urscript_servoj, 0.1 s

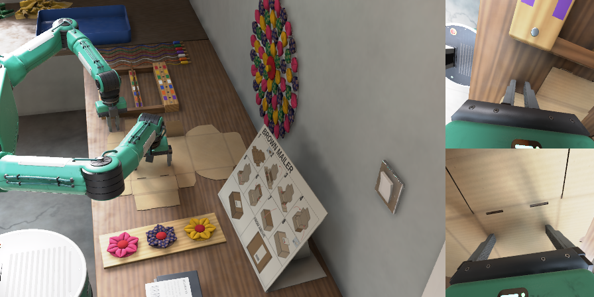R joints 98 28 -105 97 101 -67 156, 588 -45 817, 0 22 -97, -100 0 0, 110. L joints 98 53 -103 124 90 -82 170, 469 220 812, 0 0 -100, 99 17 0, 18. Torso joints 484. Base. Camera 477 -1476 1963, 20 77 -60, 97 -23 3
servoj([1.7149, 0.4857, -1.8246, 1.6901, 1.7704, -1.1634, 2.7193]) # right
rq_move(0) # right
servoj([1.7074, 0.9253, -1.8001, 2.1567, 1.5725, -1.4250, 2.9624]) # left
rq_move(213) # left
set_torso([0.484])
set_base([0.000, 0.000, 0.0000])

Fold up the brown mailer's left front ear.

servoj([1.6973, 0.4835, -1.8325, 1.6866, 1.7594, -1.1466, 2.7071]) # right
servoj([1.8199, 0.8787, -1.9382, 2.1511, 1.6105, -1.3395, 2.9789]) # left
set_torso([0.480])
set_base([0.000, 0.000, -0.0003])
